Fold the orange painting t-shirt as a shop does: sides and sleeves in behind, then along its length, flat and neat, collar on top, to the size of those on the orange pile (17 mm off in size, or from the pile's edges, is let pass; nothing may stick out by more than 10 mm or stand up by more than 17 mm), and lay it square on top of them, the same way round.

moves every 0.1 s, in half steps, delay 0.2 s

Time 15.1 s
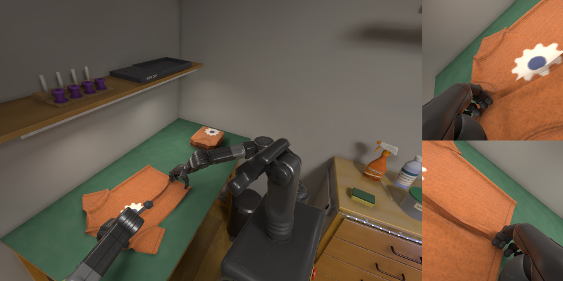C531 R477685449499600500414499551067t515508624i521589625m505591624r488586621l472588609e575629459 L430686370500600500586500450069t515492624i520410624m504407624r487414622l472412609e437629279

Rt501512500i500494500m499500500r500497500 Lt501486500i500508500m500504501
R500500498t501512500 Lt501486499i500508500m500505501r500501500
Rm500499500r500498500l500499500 Lt501491499i500506500m500505500r500503500l500502500
Rt500504500i500497500m500498500r500497500l500497500 Lt500497500m500505500r500505500l500504500
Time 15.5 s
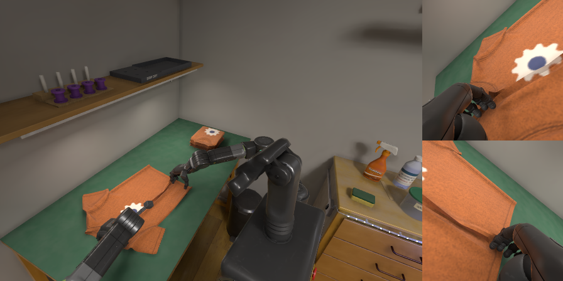C531 R477685449499600500414499551058t515513624i521583625m504590625r488584621l472586609e575629459 L430685370500600500586500450055t515483624i521418625m504409625r487416622l472414609e437629279

Rt500502500i500498500r500497500l500496500 Li500503500r500506500l500505500
Rt500501500m500498500r500497500 Lt499502501i500502500m500503500l500504500
Rm500498500 Lm500503500r500503500l500503500
Rl500499500 Lr500502500
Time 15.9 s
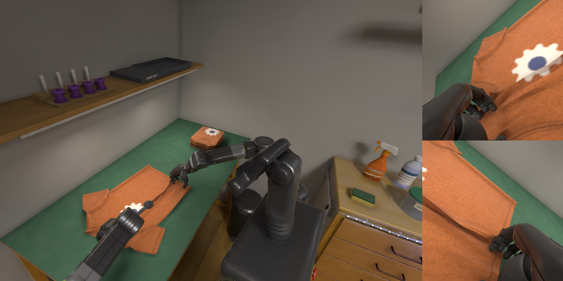C531 R477685449499600500414499551053t515517624i521580625m504588625r488580621l472581609e575629459 L430685370499600500586501450045t516478624i521422625m504414625r487422622l472420609e437629279

Rt500501500r500499500 L502500498r500502500l500502500
Lm500502500
Rt499500500 Lt500502500
Li500501500
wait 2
R502480498t500503500i500498500m500498500 L502490498t500499500i500503500m500502500
R502458498t501516498i500492500m500495500 L502478498t501487498i500509499m500505500
R500442498t503530492i500484498m500491499r500499500 L502468498t502473492i500515497m500509499r500501500
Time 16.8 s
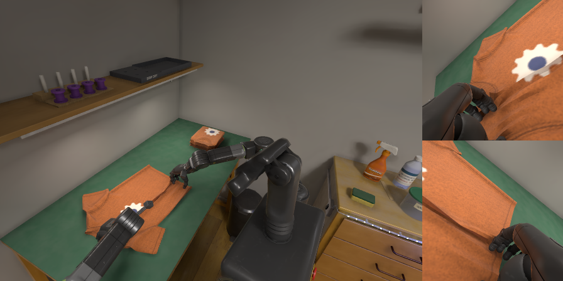C531 R477684449499600500414500551051t515517624i521580625m504587625r488579621l472581609e575628459 L430685370500600500586500450044t515479624i521423625m504416625r487424622l472422609e437629279

R500442498t504538486i499479495m500487498r500497500l500497500 L502464498t503468488i500518496m500511498r500503500l500502500
R500454498500496498500t499489503i500501501m500499501r500498500l500499500 L500464498t499514502i500496501m500506500r500502500
R500468498500494498500t498476507m500498501r500496500l500496500 L500464498t498525507m500502501
R501482492500492500500m500497501l500496500 L500470498500502500500
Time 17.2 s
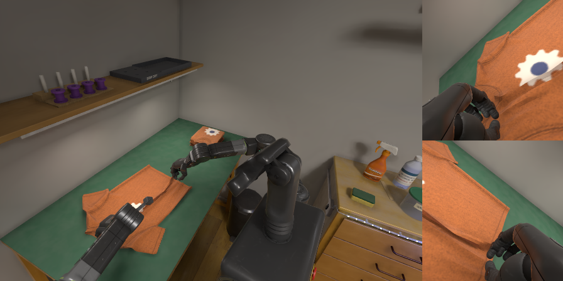C531 R477675449499600500414499551004t518549616i520561622m504576624r488577621l472579609e575625459 L431680370500600500586500450004t518451616i521439622m504426624r487426622l472424609e437627279

R501490492502492500500l500497500 Li500496501
Ri500501500 L500492500
R500498498500500500500
hold
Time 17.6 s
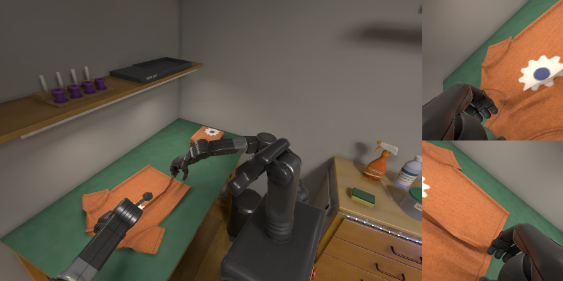C531 R477672448500600501411499546037t515521624i521573626m504573625r488574621l472576609e575624459 L430675370500600500586500449038t515479624i521427626m504427625r487426622l472424609e437625278

L502498498
hold
L500498498 B501500499
B507504490
B518512474
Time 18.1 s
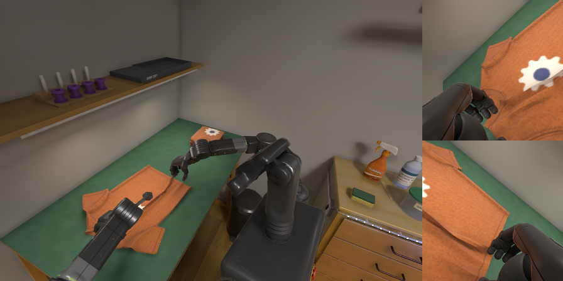C531 R477672448500600500411500547037t515521624i521573626m504573625r488574621l472576609e575624459 L431675370500600500586500449038t515479624i521427626m504427625r487426622l472424609e437625279

B528518459
B531519456
B525515465
B513508482
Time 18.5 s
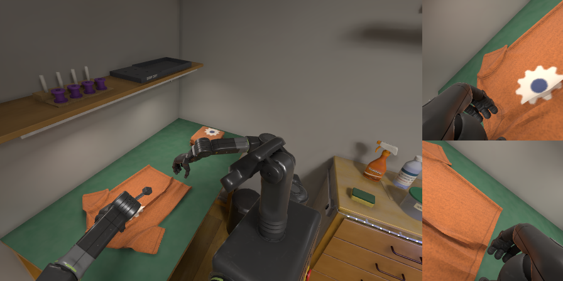C531 R478671455499600500416499554037t515521624i521573626m504573625r488574621l472576609e577624458 L425675381500600500581501442038t515479624i521427626m504427625r487426622l472424609e421625292

hold
hold
hold
hold
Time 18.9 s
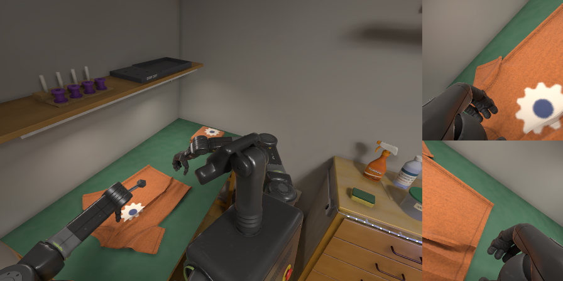C531 R478672460500600500419500558037t515521624i521573626m504573625r488574621l472576609e578624457 L421675389500600500578500438038t515479624i521427626m504427625r487426622l472424609e416625297

hold
hold
hold
hold
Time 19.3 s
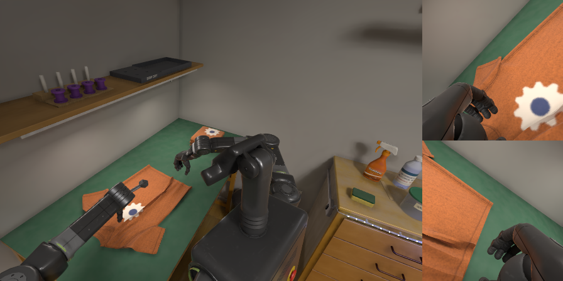C531 R479672460500600500419500558037t515521624i521573626m504573625r488574621l472576609e578624457 L422675388500600500578500438038t515479624i521427626m504427625r487426622l472424609e417625297

hold
hold
R494494483500498500500 L494498503500502500500
R491490464500494500500 L487498506500504500500
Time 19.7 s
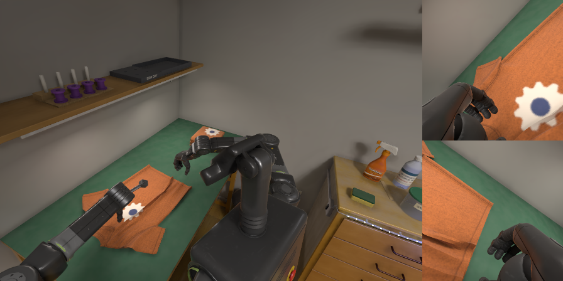C531 R479672460500600500419499558037t515521624i521573626m504573625r488574621l472576609e578624457 L422675388500600500578500438038t515479624i521427626m504427625r487426622l472424609e417625297

R487484452500492500500 L481498507500506500500
R485484447500492500500 L477498509500506500500
R484486441500490500500 L474498511500506500500
R483488437500490500500 L474500512500506500500
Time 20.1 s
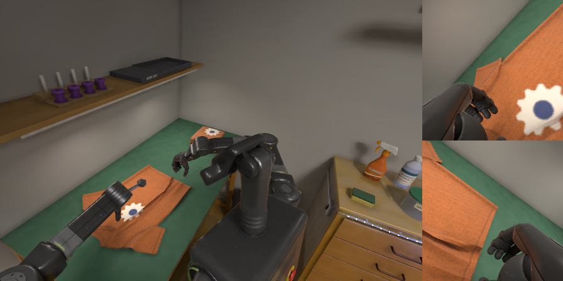C531 R477670454500600500417500555037t515521624i521573626m504573625r488574621l472576609e576623457 L420675390500600500577500436038t515479624i521427626m504427625r487426622l472424609e417625297

R481486433500488500500 L472500512502508500500
R480486428500488500500 L470498514502510500500
R480488425500488500500 L468498514500510500500
R479490422500488500500 L468498516500508500500
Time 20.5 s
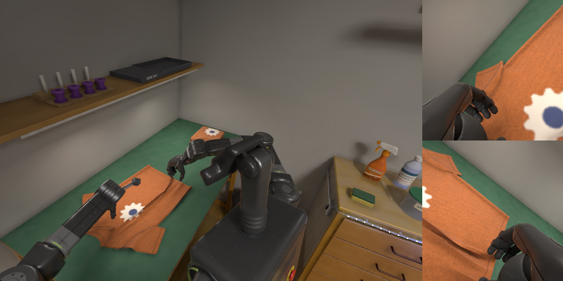C531 R473667440500600500412500548037t515521624i521573626m504573625r488574621l472576609e568622457 L413675393500600500573500432038t515479624i521427626m504427625r487426622l472424609e417626297

R479492420500486500500 L465498517500508500500
R477494418500486500500e445488490 L463498517502510500500e501496510
R477494418500486500500 L463498517502510500500
R477496418500486500500 L465496517502510502500
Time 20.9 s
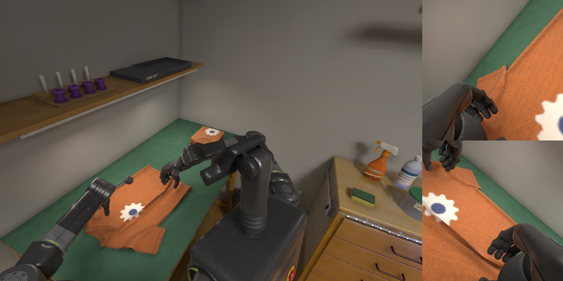C531 R468666424500600500408500540037t515521624i521573626m504573625r488574621l472576609e557621456 L406675396500600500568499427038t515479624i521427626m504427625r487426622l472424609e417626299

R479500416498486500500 L465498517500510502500
R479502416498488500500 L465498517500510500500
R479504416500490500500 L463498517500508500500
R479506418500490500500 L465498517500508500500
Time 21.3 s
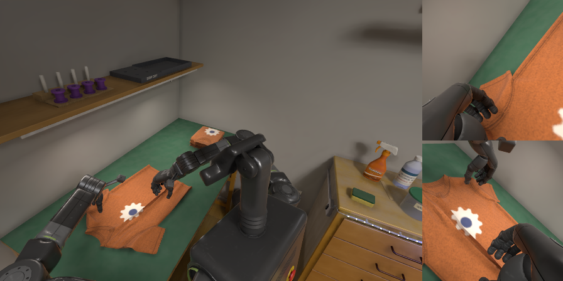C531 R464666410500600500405500532037t515521624i521573626m504573625r488574621l472576609e548620453 L399675400500600500563500423038t515479624i521427626m504427625r487426622l472424609e417626301

R481510421500490500500 L467498518500510500500
R480514425500490500500 L467498518502510500500
R482514425500490500500 L468498516502510502500
R484514429500490500500 L470498514500508502500
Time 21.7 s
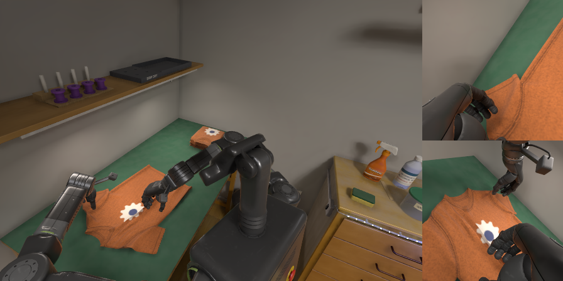C531 R459667393500600500403500525037t515521624i521573626m504573625r488574621l472576609e535620448 L392676403501600500558499419038t515479624i521427626m504427625r487426622l472424609e417627305

R485514433500492502500 L474498514500508500500
R485516437500492502500 L474498514500506500500
R486518441500492500500 L476498513500506500500
R489516446500492500500 L478496513500506502500
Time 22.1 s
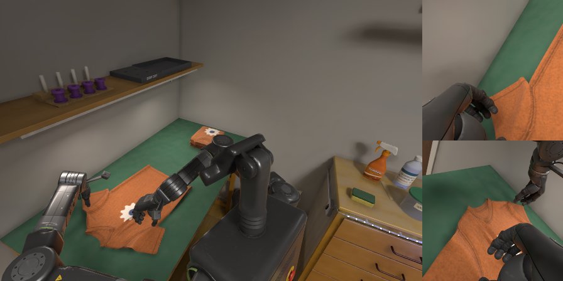C531 R455671377500600500402500518037t515521624i521573626m504573625r488574621l472576609e521622439 L384676407500600500552500415038t515479624i521427626m504427625r487426622l472424609e419628311

R491514452498494500500 L482498512502506500500
R493510461498494502500 L485498508502506500500
R497506477 L493498505
R501502492
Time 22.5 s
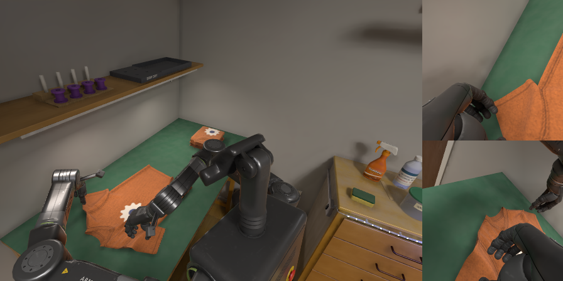C531 R452675366501600500401501513037t515521624i521573626m504573625r488574621l472576609e514624433 L379676409501600500549500413038t515479624i521427626m504427625r487426622l472424609e420629315

L502496500
hold
hold
hold
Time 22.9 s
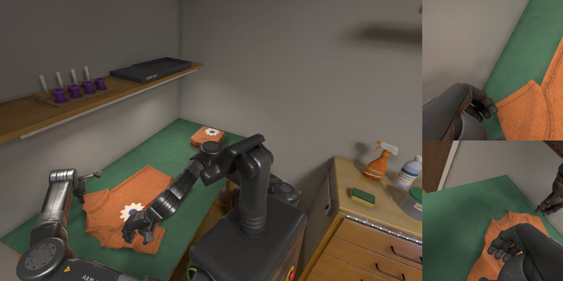C531 R451676364500600500401500512037t515521624i521573626m504573625r488574621l472576609e513624432 L378676410500600500548500412038t515479624i521427626m504427625r487426622l472424609e420629316

hold
R504498503 L506496501
hold
L504496501
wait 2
R504514501502502500500 L504514501
R504530501 L506530501e501508504
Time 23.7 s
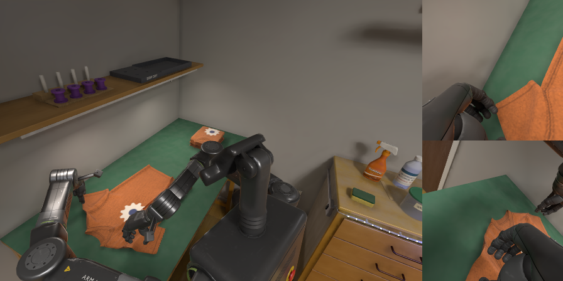C531 R451676365500600500401500512037t515521624i521573626m504573625r488574621l472576609e513624432 L379676410500600500548500412038t515479624i521427626m504427625r487426622l472424609e420629316

R504536501500504500500 L506536501500500502500
R502528500 L504526501
R504522501500504502500 L504522501
R504516501500504502500 L504518501
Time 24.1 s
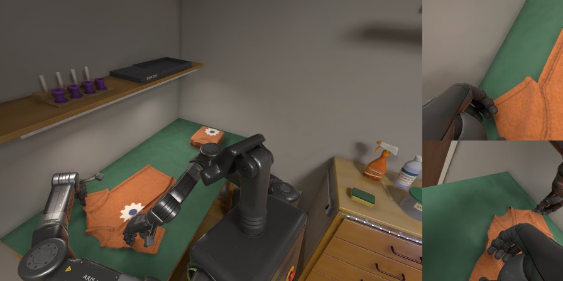C531 R451681365500600500401500513037t515521624i521573626m504573625r488574621l472576609e513627432 L379681410500600500548500412038t515479624i521427626m504427625r487426622l472424609e420630316

R504512501500504502500 L504512501
R502506500
R502502500502502500500 L502500500
hold
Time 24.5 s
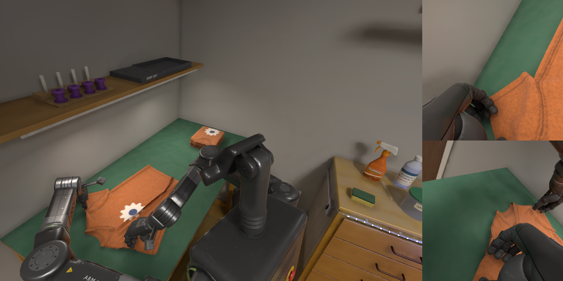C531 R452685365499600500401499516037t515521624i521573626m504573625r488574621l472576609e513630431 L379685410500600501548501412038t515479624i521427626m504427625r487426622l472424609e420632316

Rt500499500
Rt500499500i500501500
hold
Rt500505500i500494500m500496500r500495500l500496500 Lt500494500i500506500m500504500r500506500l500505500
Ri500495500
R504500503i500494500m500496500r500495500l500496500 Li500506500m500504500r500506500l500505500
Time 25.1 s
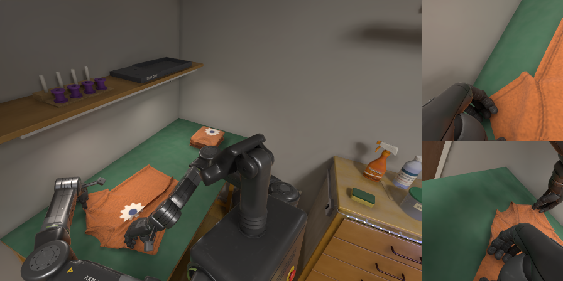C531 R452685365499600501401499517037t515521624i521573625m504573625r488574621l472576609e513630431 L379685410500600501548501412038t515480624i521427626m504427625r487427622l472425609e421633316

R502500502t500506500i500494500m500496501r500495500l500495500 Lt500495500i500507500m500504500r500506500l500505500
Ri500494500m500496501r500495500l500495500 Lt500495500i500507500m500504500r500506500l500505500
Rt500506500i500494500m500495500r500495500l501494500 Lt500495500i500507499m500504500r500506500l500505500
Rt500501499i500493499m500494499r500495500l501494500 Lt500495500i500508499m500504500r500506500l500505500
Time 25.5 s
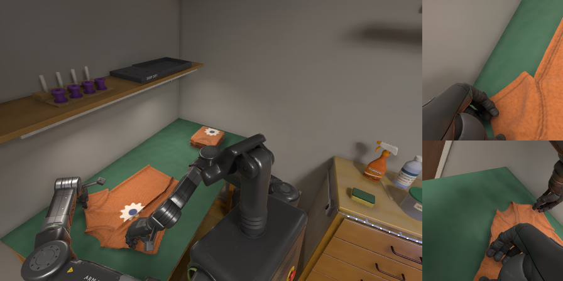C531 R452685365499600501401499517029t515522625i521566626m504568626r488567621l472569610e513630431 L379685410500600501548501412026t515474625i521434626m504432625r487435622l472432609e421633316

Rt500501499i500493499m500494499r500495500l500494500 Lt500495499m500504500r500506500l500506500
Ri500494500m500495500r500495500l500494500 Lt500494499i500505500m500505500r500506500l500506500
Ri500496500m500495500r500495500l500494500 Lt500494500i500505500m500505500r500506499l500506500
Ri500495500m500495500r500495500l500494500 Li500505500m500505500r500506499l501506500
